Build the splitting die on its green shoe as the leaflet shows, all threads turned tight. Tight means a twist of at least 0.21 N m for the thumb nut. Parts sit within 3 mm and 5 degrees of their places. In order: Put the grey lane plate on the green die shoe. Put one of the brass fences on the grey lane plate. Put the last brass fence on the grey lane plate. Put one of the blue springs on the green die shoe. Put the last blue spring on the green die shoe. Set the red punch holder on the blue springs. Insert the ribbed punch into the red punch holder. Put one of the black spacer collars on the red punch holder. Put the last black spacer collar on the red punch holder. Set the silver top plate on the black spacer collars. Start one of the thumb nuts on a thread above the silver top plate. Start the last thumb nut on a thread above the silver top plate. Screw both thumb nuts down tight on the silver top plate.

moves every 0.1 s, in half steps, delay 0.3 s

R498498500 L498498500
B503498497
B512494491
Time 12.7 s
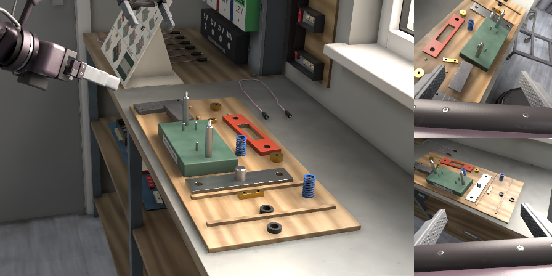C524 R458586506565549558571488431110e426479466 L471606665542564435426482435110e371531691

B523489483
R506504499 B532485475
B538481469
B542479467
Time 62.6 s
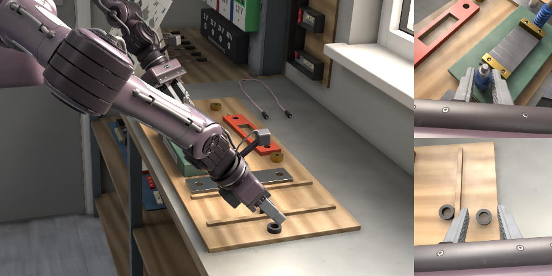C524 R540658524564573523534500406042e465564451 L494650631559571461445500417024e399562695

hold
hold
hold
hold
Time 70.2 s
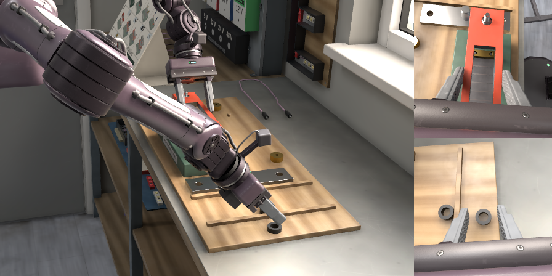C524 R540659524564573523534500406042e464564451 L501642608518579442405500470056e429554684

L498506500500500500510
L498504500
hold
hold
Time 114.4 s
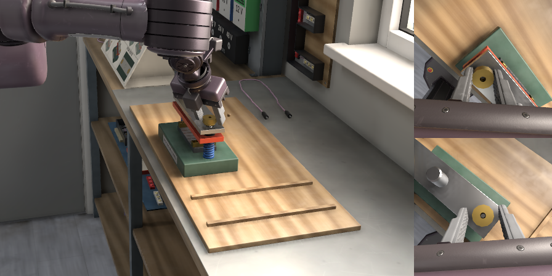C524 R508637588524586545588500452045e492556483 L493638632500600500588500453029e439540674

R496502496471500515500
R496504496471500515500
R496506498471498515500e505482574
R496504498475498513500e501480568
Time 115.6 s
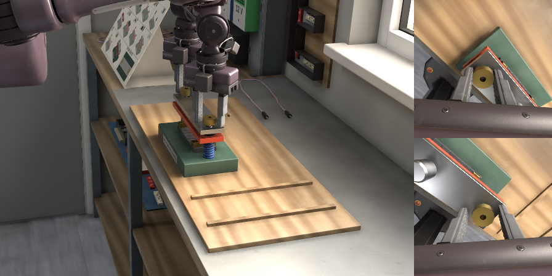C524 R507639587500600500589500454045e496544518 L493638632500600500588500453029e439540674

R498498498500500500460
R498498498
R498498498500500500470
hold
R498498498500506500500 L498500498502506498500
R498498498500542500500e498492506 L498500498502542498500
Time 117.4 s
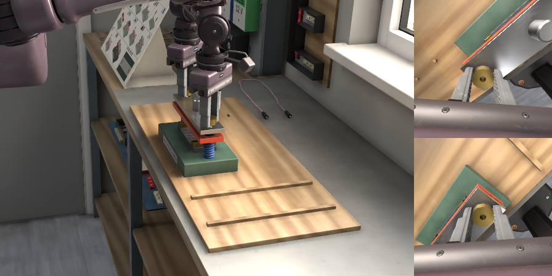C524 R507639587500600500443500418029e496543518 L493638632501600500443500418029e439534671

R498498498500602500500e500500504 L498500502500602500500
R498498498500604500500e500500504 L498498502500602500500
R498498498500596500511e500500502 L498500502502594500511
R498498498500558500500 L498500502502558500500
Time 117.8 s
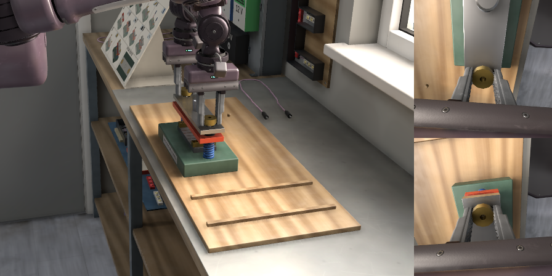C524 R507639587500600500404500473029e496544518 L493638632501600499404500474029e439534671

R498498498500520500500 L498500502500520500500
hold
hold
hold
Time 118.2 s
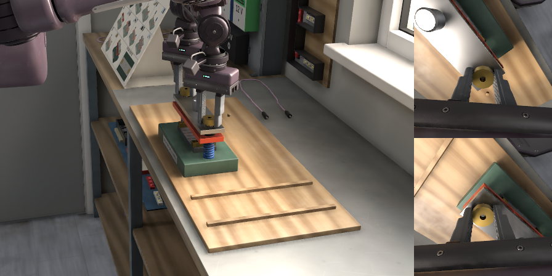C524 R507639587500600500410500543029e496543518 L493638632500600499410500543029e439531669

R498498498500492500500 L498498498500492500500
R498498498500456500500 L498498498500456500500
R498498498500418500500e493478514 L500498498500418500500
R498500500500400500500 L500498500502402500500
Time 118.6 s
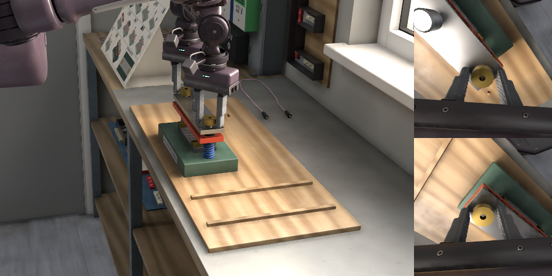C524 R507639587500600500411500546040e496543518 L493639632500600499411500546040e439531669

R498498500500398498500 L498498500502398500500
R498498498500398498500e491474514 L498498498500396498500
R496498498500398500500 L496498498500398500500
R498498498500398500500e489474518 L498498498500398500500
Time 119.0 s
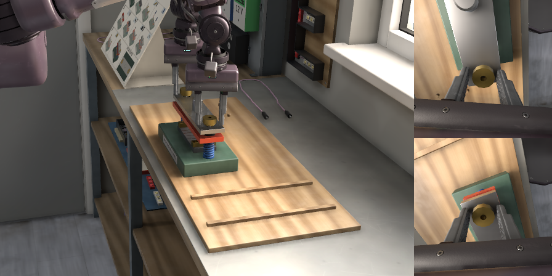C524 R507639587500600500401500486040e495539520 L493638632500600500401500487040e439534671

R498500498500398500500 L498500498500398500500
R498500498500398500500 L498500498500398500500
R498498498500398500500 L498498500500398500500
R498498498500398500500e494488510 L498498500500398500500e504514500
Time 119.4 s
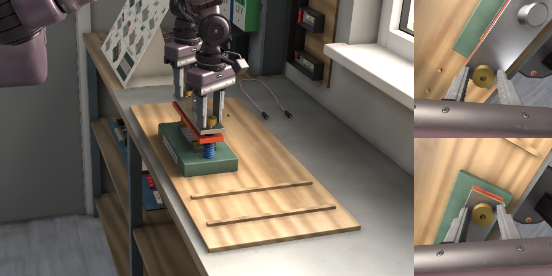C524 R507639587500600500440500420040e493533522 L493638632500600500440500420040e438539674

R498498498500396500500e498500504 L498498498502396500500e508494492
R498498498502398500500 L498498496502398500500
R500498498502398500500e500502502 L498498496500398500500e504500496
R498498498500398500500e506512498 L498500498500396500500e504496494
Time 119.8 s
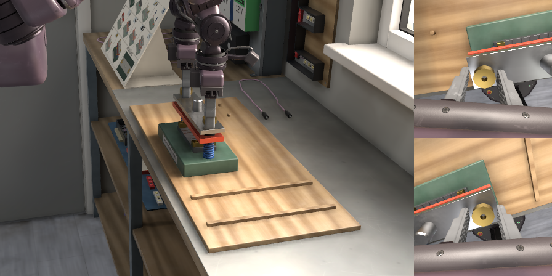C524 R507639587500600499514499401040e491529525 L493639633500600500514500401040e438544676

R498500498500398500500e504508502 L498498500500398500500
R500500498500398500500e502504502 L498498500500398500500e504500496
R498498498500396500500e500502504 L498498500500398500500e504498494
R496498498500396500500e500502502 L498498498502398500500e506504496
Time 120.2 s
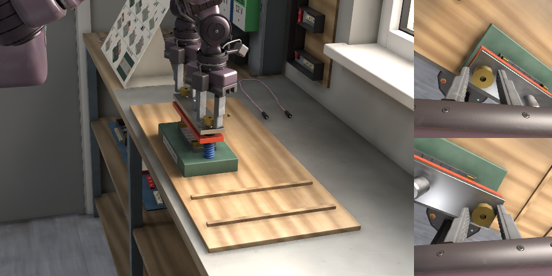C524 R507639587500600500580500439040e491529524 L493638632500600500580500440040e439543675

R498498498500398500500e502504502 L496500498500396500500e506500494
R498500498502398500500e500502504 L498500498500398500500
R498500498502398500500e500504502 L498498498500398500500e506500496
R498498498500398500500 L498498498500396500500e504500496
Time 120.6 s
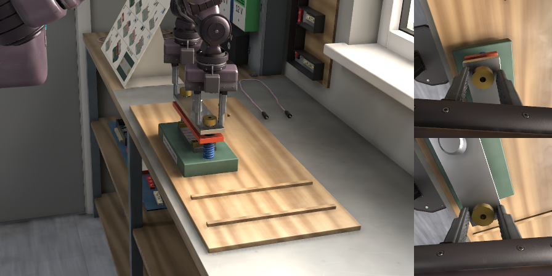C524 R507639587500600500599500514040e490529524 L493638633500600500599500514040e439543675

R500498498500404498500 L498498498500404500500
R498498500500440500500 L496498498500442500500
R496498500500480500500 L498498498500480500500
hold
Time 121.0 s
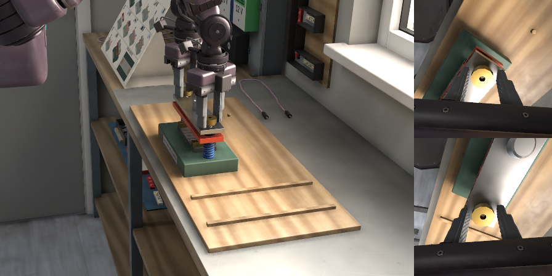C524 R508639587500600500561500579040e490528525 L493638632499600500561500579040e439543675

R500500496500500500460 L498500498500500500460
hold
hold
hold
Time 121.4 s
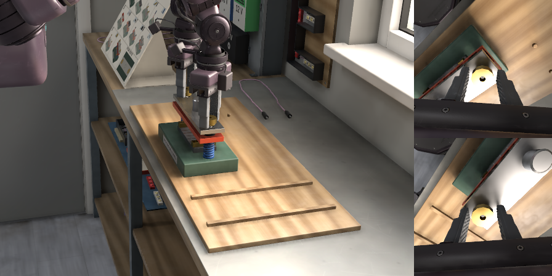C524 R507639587500600500546500589040e489526526 L493638632499600500546501589040e439544675

hold
hold
hold
hold
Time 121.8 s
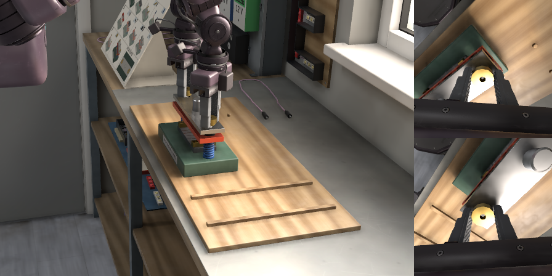C524 R507639587500600500546500589029e489526526 L493639632499600499546501589029e438544675

R498498498500508500500 L498498500502508500500
R498498498500544500500 L498498500502544500500e506488490
R498498498500582500500 L498498500500582500500
R498498498500600500500 L498498500500600500500
R498498498500604500500 L498498500500604500500e507478486
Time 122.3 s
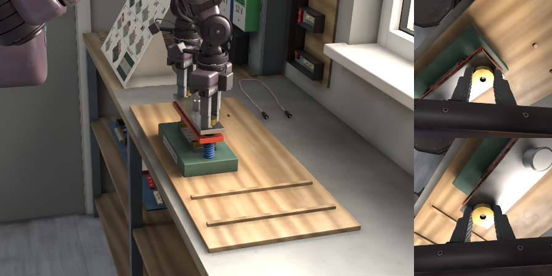C524 R507639587500600500548500588029e489526526 L493639632499600500548501588029e439544675

R498498498500602500500 L498498500500604498500
R498498498500602500500 L498498498500602498500
R498498500500604500500 L498498498500602500500e507478484
R498498500500604500500 L498498498500604500500
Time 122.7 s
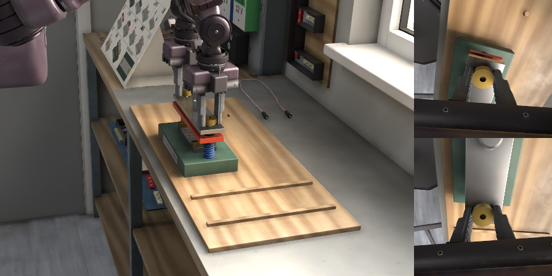C524 R507639587500600500593500536029e492532523 L493639632499600500593501536029e439540674

R498498498500602500500 L498498500500604498500
R498498498500602500500 L498496500500602500500e502496496
R498498498500602500500 L498496500500602500500
R498498498500602500500e504518500 L498496500500602498500e502506502
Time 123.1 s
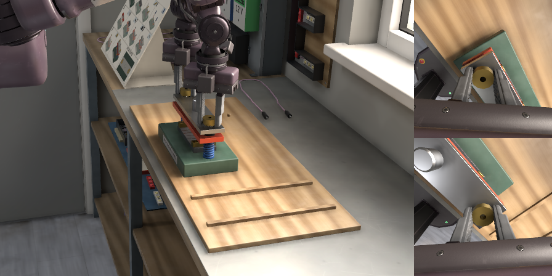C524 R507639587500600500591500459029e495538520 L493639632500600500592500460029e439535671

R500498498500602500500e500500506 L498496500500602498500
R500498498500604500500 L498496500500604500500e502504500
R500496498500604500500e500502504 L496496500500604500500
R500496498500602500500 L496496500500602500500e502504500
